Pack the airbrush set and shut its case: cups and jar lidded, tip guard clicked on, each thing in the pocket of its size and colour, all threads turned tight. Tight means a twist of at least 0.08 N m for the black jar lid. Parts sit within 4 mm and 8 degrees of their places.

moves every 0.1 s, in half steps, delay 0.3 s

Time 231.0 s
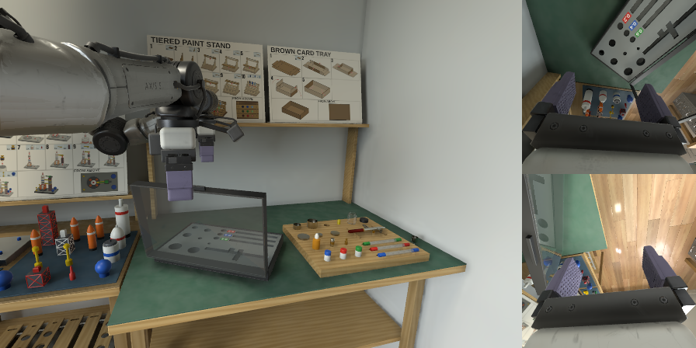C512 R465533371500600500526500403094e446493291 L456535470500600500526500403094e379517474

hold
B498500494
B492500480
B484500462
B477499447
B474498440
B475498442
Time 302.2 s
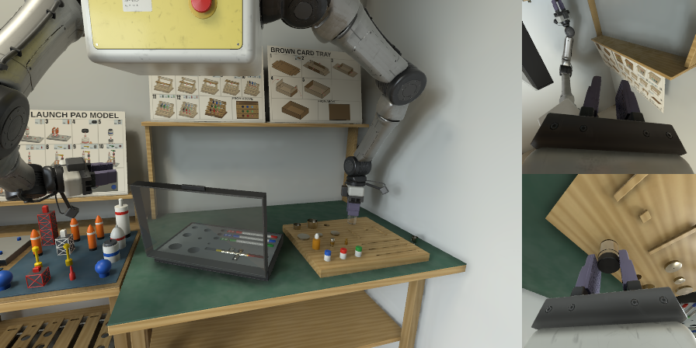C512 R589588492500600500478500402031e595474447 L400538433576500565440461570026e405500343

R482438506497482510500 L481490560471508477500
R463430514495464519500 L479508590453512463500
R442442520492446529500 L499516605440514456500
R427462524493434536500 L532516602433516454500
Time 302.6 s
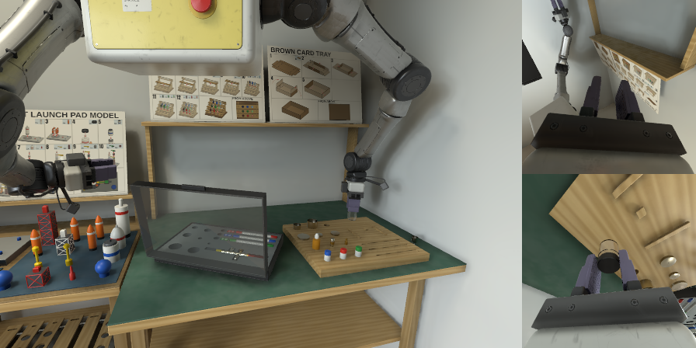C512 R588583492499600499481499402031e597471446 L398536437576500565439469573026e403500343

R420482527499428541500 L575510576431516455500e459536558
R418494529503430543500 L606504547430516456500e487524538
R419500526509432544500 L623500520429516459500e500516526
R417504527513432546500 L621498512430516463500e503516523
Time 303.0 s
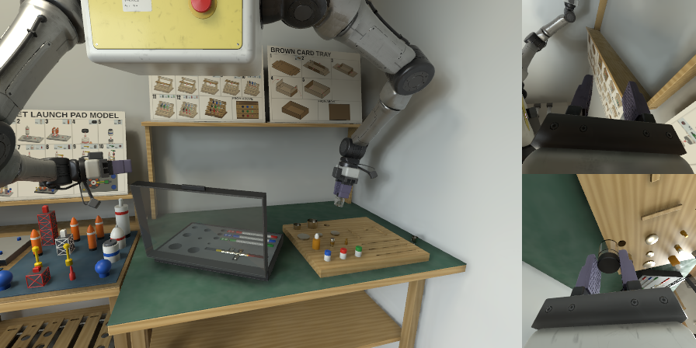C512 R575572496478597490523496403031e599467446 L401539458583500555446524581047e385510357

R418504522517434545500 L607498510441514470500
R415500518523438545500 L587498510454510477500
R416494516526442546500e462534522 L563498509473506488500
R415488511529444546500 L541498506
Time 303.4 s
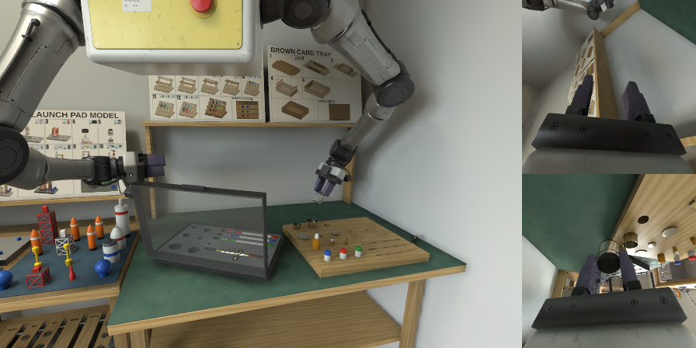C512 R557572502455587480566517427031e592475452 L427539463589500545470574560047e383515364

R415482506533446548500 L519500505
R416480500536448548500
R418476496538452549500
R420472492541454549500
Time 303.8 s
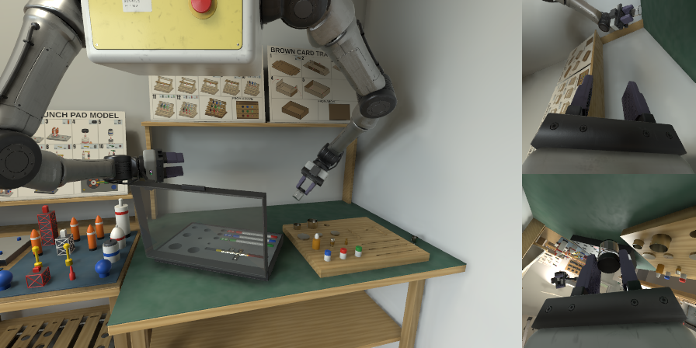C512 R539570505438573472577553466031e584483456 L438538466591500541478585548047e385518368

R423468487543458548500e483520498
R424464484546462548500e486518496
R425462483548464548500e487520493
R426464477548466548500e486526488
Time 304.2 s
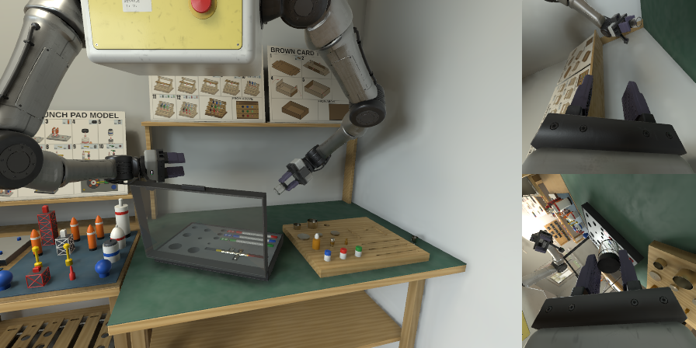C512 R521565504425557466557582511031e578490457 L439539466591500541478585548047e385518368

R426464477550470547500e484528487
R427464476553472548500e484528487
R428466473553476548500
R428468470554478546500
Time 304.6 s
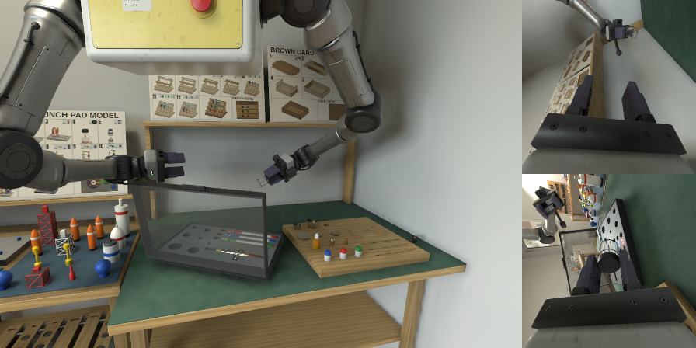C512 R505557499417541463517584552031e575494455 L439539466591500541478585548047e385518368

R428468467554480546500
R430470466557482547500
R432474462559486545500e477532477
R432476459557488544500
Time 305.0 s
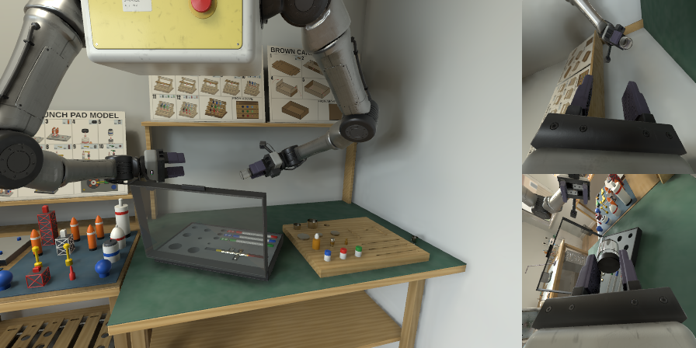C512 R489549493412526460480555581031e572501451 L439539466591500541478585548047e385518368

R434476458557490544500
R433478456559492543500
R433480456561494541500
R435482459559496540500e463532473
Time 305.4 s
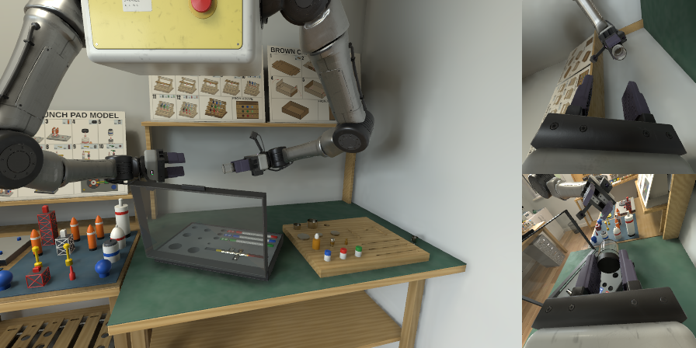C512 R474544485410513459460507591031e566508446 L439539466591500541478585548047e385518368

R442486465551498536500e464528477
R451490473541500529500
R461494480525500516500
R469498484512500506500
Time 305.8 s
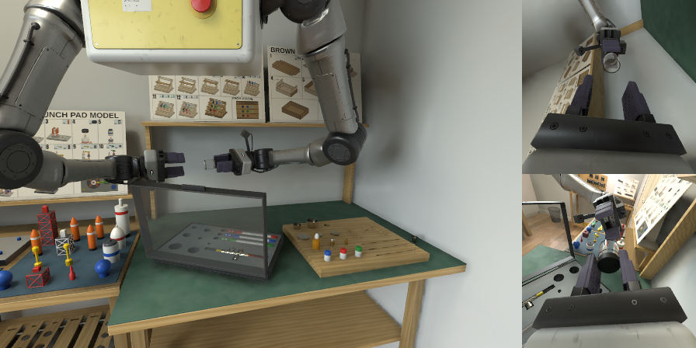C512 R460539476409503459462456581031e559516439 L438539466591500541478585548047e385518368

R483500491
hold
hold
hold
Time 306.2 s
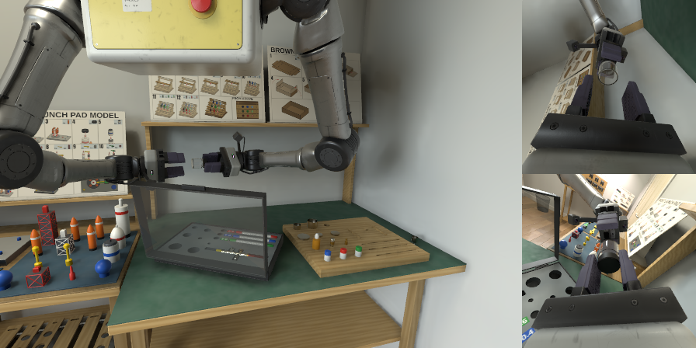C512 R452538472409500459467439572031e553520436 L439539466591500541478585548047e385518368

hold
L514500504
L526498510502502499500
L536498517
L539500517
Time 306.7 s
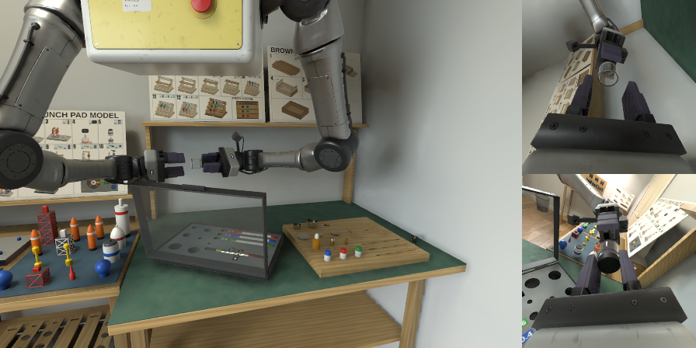C512 R452538472409500459467439572031e552520436 L438539466591500541478585548047e385518368

L534500514
L525500509
L512500506
hold
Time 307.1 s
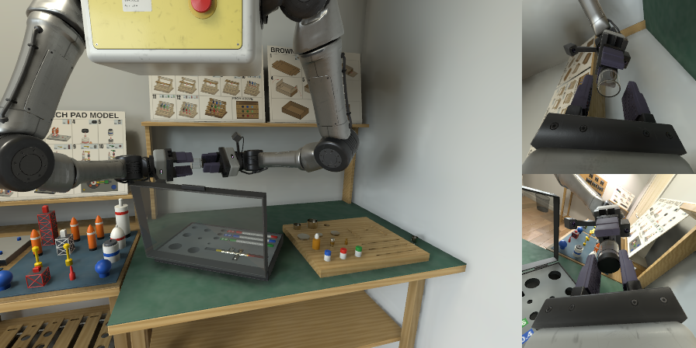C512 R452538472409500459467439572031e552520436 L445538469591499540479584549047e388520372

hold
L499500498500500500479
hold
L500500500
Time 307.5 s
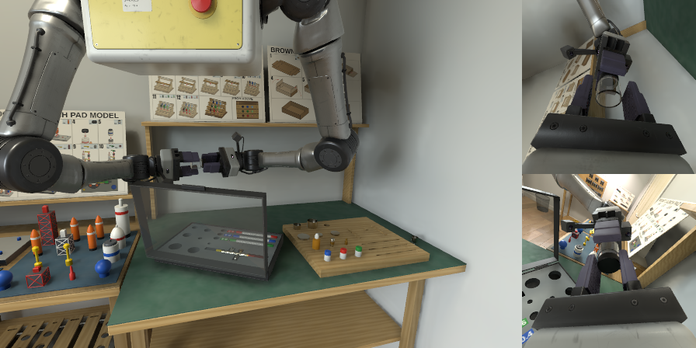C512 R452538472409500459467439572031e552520436 L449538470591499540479584549047e390521373

hold
hold
hold
hold
L500500500500500500492
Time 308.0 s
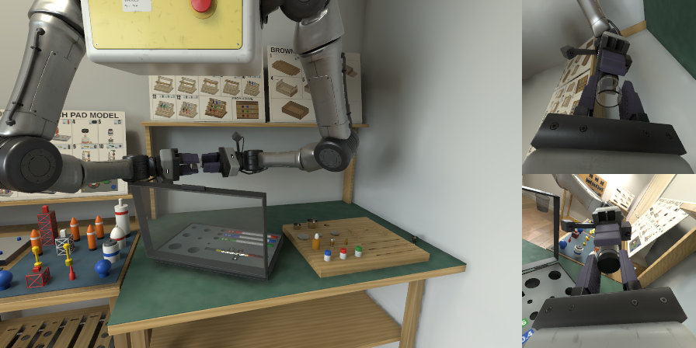C512 R452538472409500459467439572031e552520436 L449538470591499540479584549034e390521373

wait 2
R500500500458498482500 L500500500540500519500
R500500500416500464500e513484523 L500500500582500537500e519500495
R500500500401500455500 L501500502600500543500
R500500500401498455500 L503500500600500543500
R500498500400500457500e515480529 L500500500600500543500
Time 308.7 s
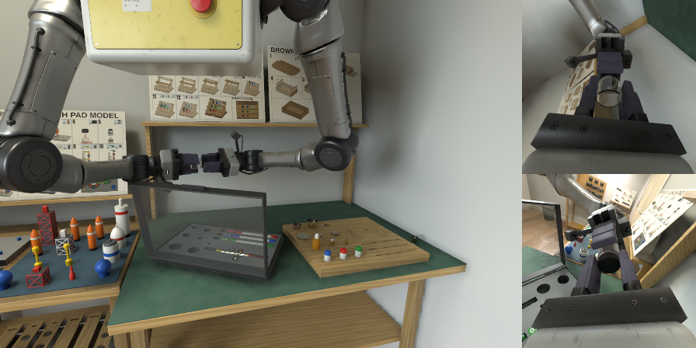C512 R452539472409500459463459583031e553519437 L449538470591500541471570565033e390521373

R499498498399500455500 L500500500600500543500
R501498502400500454500 L501500502600500543500
R498500501400500457500e513476533 L500500500601498545500
R500500500400500457500 L500502500601500545500
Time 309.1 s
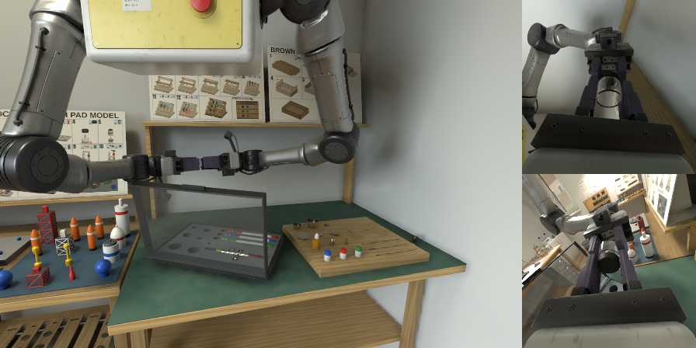C512 R452539471409500459462538584031e556515443 L449538470592500540460497592033e394521372

R500500500400500454500e509482524 L503500500601500545500e517502499
R500498500399500455500e504490512 L500500500601500545500
R500500500400500457500e501496504 L502500499600500543500
R498498501400500457500e498500501 L500500500601502545500
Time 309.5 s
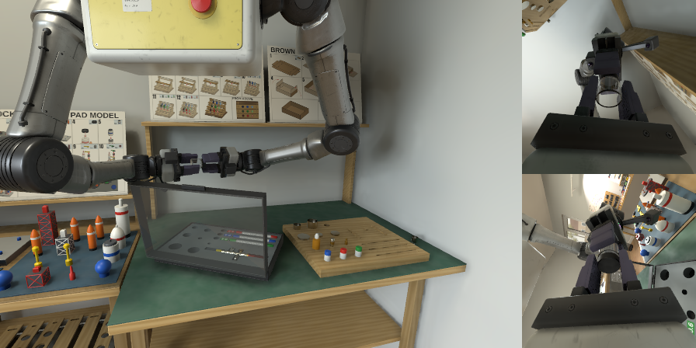C512 R452538472409500459486594532031e559510449 L449538470591500541473424560033e396522372

R498498501400500457500e499502498 L500498500600502543500
R500500500399500455500e496504495 L502500499600500543500
R500500500399500455500e499502498 L502500499601500545500
R500500500399500455500e498500501 L502500499601502545500
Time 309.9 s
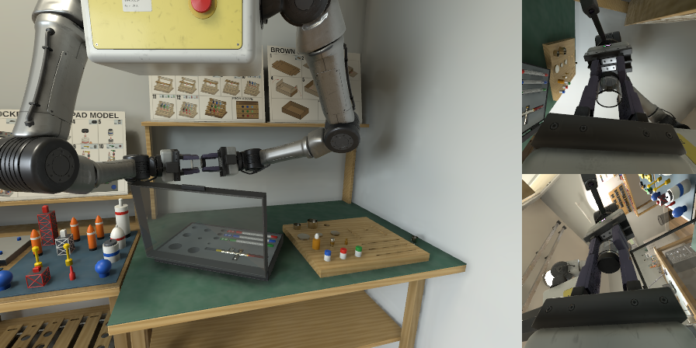C512 R452538471409500459518590460031e560509451 L449538470591500541505401490033e399522372

R498500501399500455500e498500501 L500500500603500546500
R498500501397500454500e498500501 L500500500604500545500
R499500498403500457500 L500500500596500544500
R498500501438500473500 L501498502562500527500
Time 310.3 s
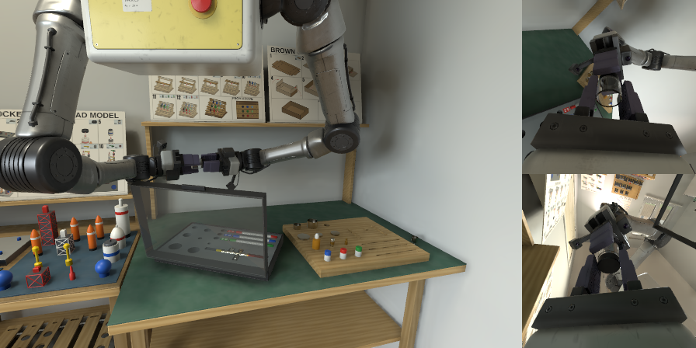C512 R452538472409501459539530413031e560509451 L449538470591500541532439428033e401522372

R500500500474500490500e500500500 L503498500526500510500
L502500499
hold
L500500500502502503514
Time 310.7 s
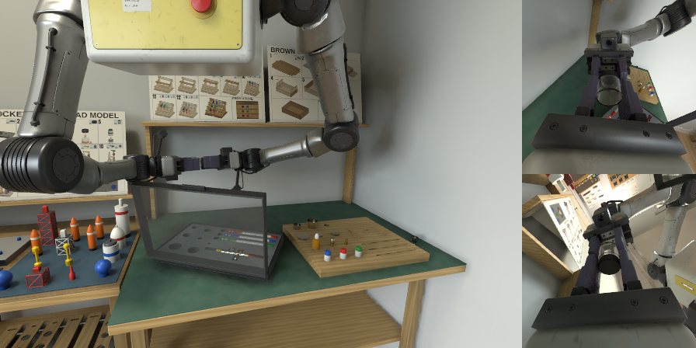C512 R452538472409500458540472413031e559508452 L449538470591500541541493409033e402522372

hold
hold
L502500499503500500500
hold
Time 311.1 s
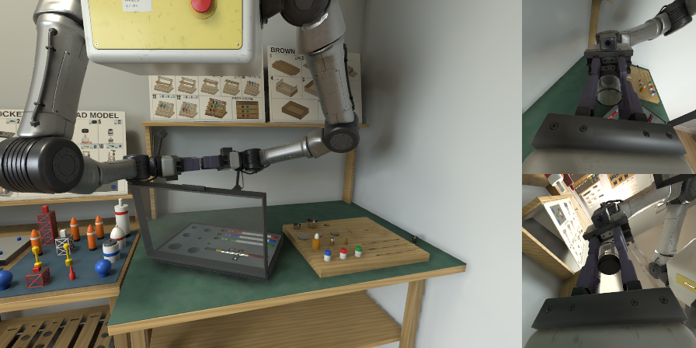C512 R452538471409500459539471413031e559509452 L449538470591500541540494409033e402522372

hold
hold
hold
R520500510 L481500492
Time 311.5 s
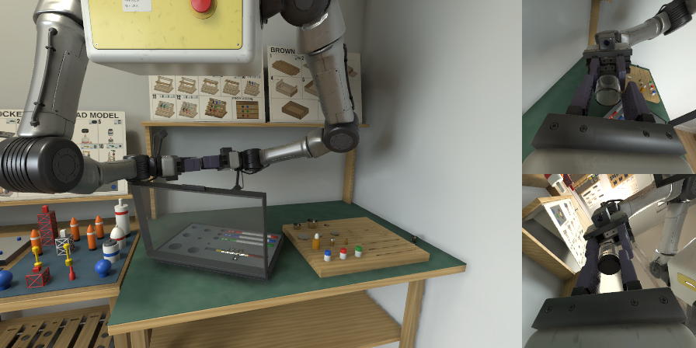C512 R452538471409500459539470413031e559509452 L449538470591500541541495409047e402522371

R541502516504500499500 L459498484
R553514509526500497500 L432482482495500497500
R553528496552496495500 L414462484488500494500
R548538483569492494500 L404440491474500490500
R539544475576488493500 L406422500465500484500e431482493
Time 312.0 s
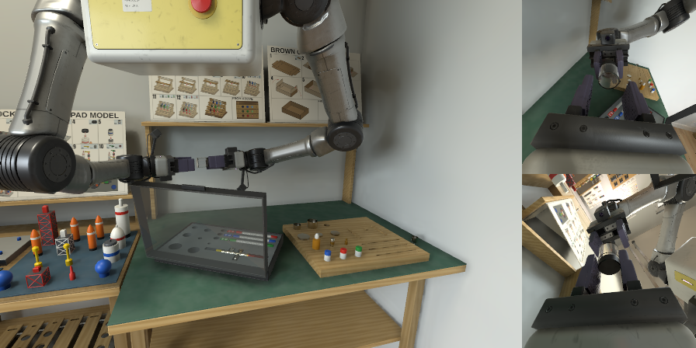C512 R457539474409502459539473412031e562507451 L443538468591500541541494409047e399521370

R532546467578482492500 L411412506460500481500
R528546465577476491500e530478496 L417414507460500481500
R520544461577472491500e524478504 L428424508468500485500
R514540456575468489500 L442436507479500489500
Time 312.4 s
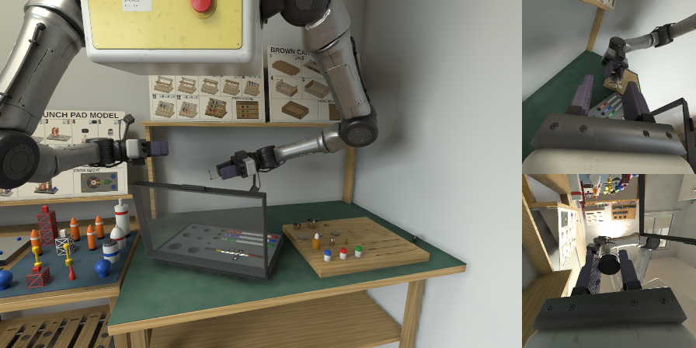C512 R467547469412527460545518413031e570504448 L423524467591500541539472412047e385517367

R504536451571462487500 L458456505489500493500
R497534451569458487500 L471472502
R490530452566454486500 L487486503499500498500
R486526450562450485500
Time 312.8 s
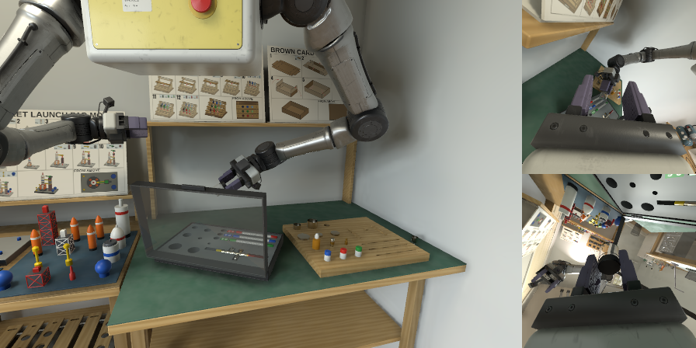C512 R471556460424555466564555447031e576500448 L409508468591500540535451420047e371513368

R480524452559446481500
R479522453555442480500 L500500500
R475522456551440478500
R475522459548436477500
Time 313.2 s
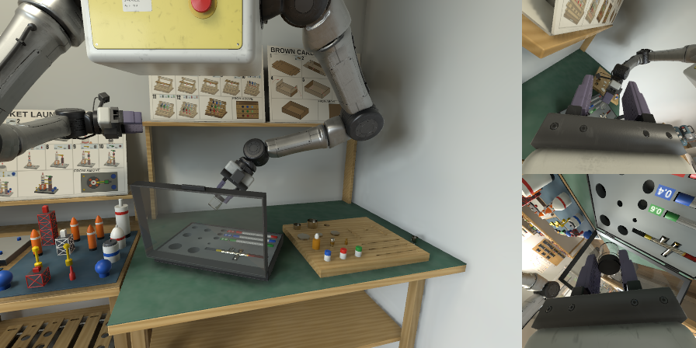C512 R469563450442577473579561502031e573500451 L406506468592500540535450421047e367512368

R473524460541434475500e412516544
R472526464537434473500e397512548
R468528472533432471500
R466530476528432471500
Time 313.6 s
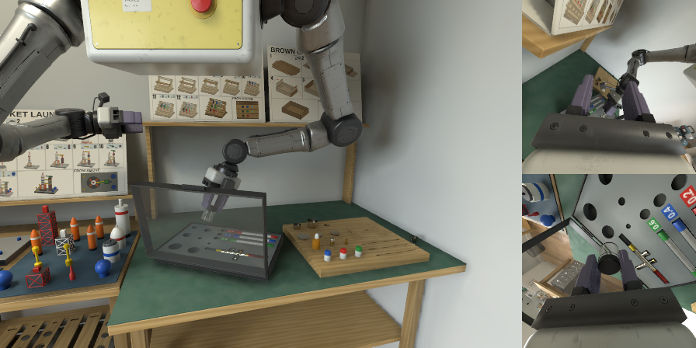C512 R463568440466593484573537558031e560505456 L406506468591500540535450421047e368512368

R466534483519444472500
R473536488513458477500
R482534494507476487500
R489532496
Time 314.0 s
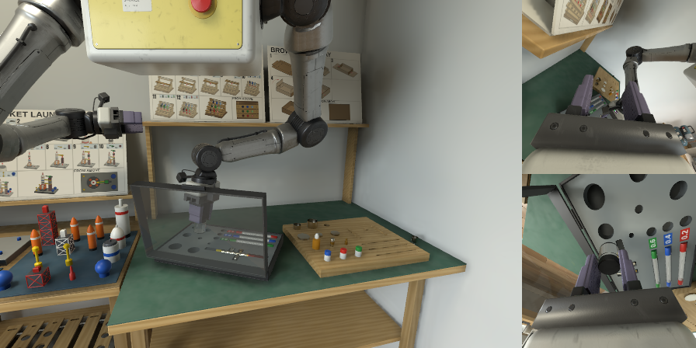C512 R456574434491600496539507592031e536507466 L406506468591500540535450421047e368512368

R495520497
hold
hold
hold
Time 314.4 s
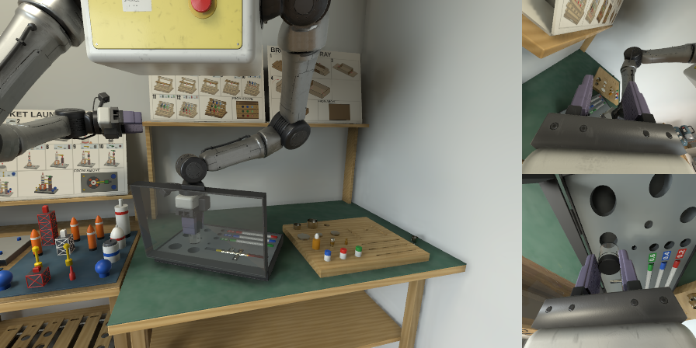C512 R453581433500600500525500597031e523509466 L406506468591500540535450421047e368512368

R498512501e494500502
R495524504
R495528504
R497524500
R499516498
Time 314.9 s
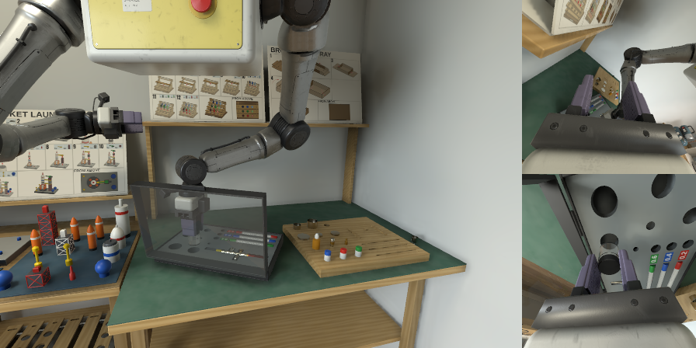C512 R452583432500600500525500597031e522509465 L406506468591500540535450421047e368512368

R500510500
R500506500
R500506500
hold
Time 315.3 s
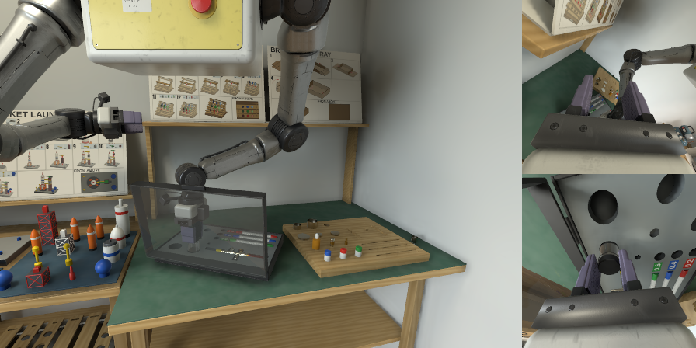C512 R452588433500600500526500597031e521511463 L406506468591500540535450421047e367512368

hold
hold
R500508500
R500516500
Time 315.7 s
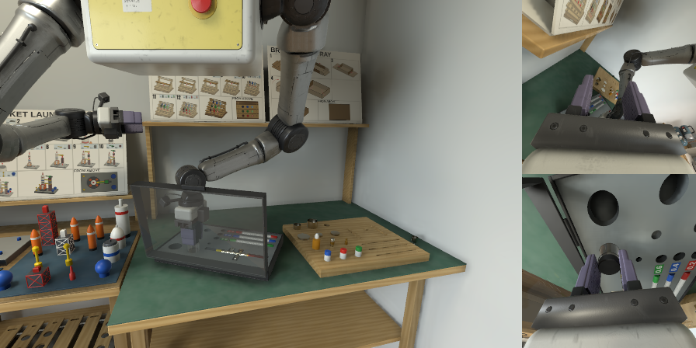C512 R452589433500600500525500597031e521511463 L406506468591500540535450421047e367512368

R500518500
R498516501500500500510
R500510500500500500508
hold
hold
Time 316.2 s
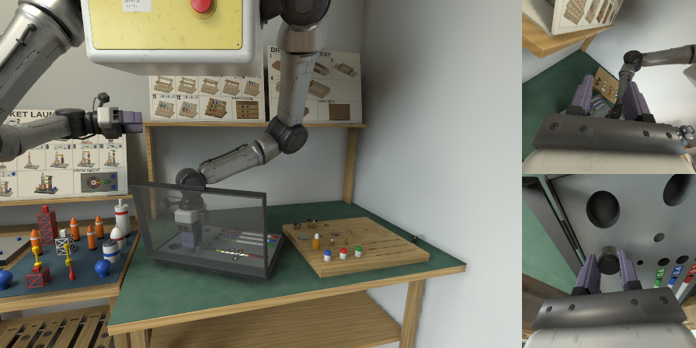C512 R452592433500600500525500597031e521512462 L406506468591500540535450421047e367512368

hold
hold
hold
hold
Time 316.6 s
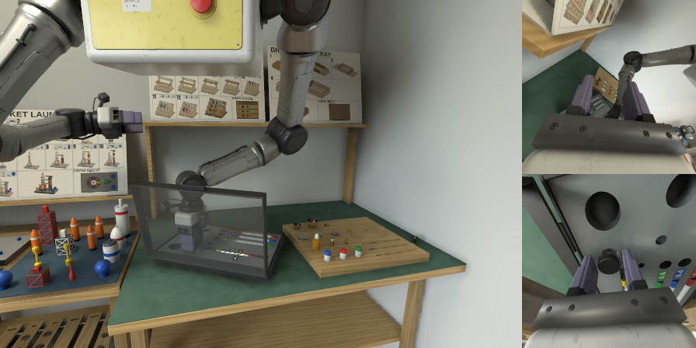C512 R452593433500600500525500597039e520512461 L406506468591500540535450421047e368512368

R501480502
R508456504500502500514
R536440520500506500500e544470534
R568436535500512500500e577458539
R595442550500516500500e603450534
R609456554500516500500e617446523
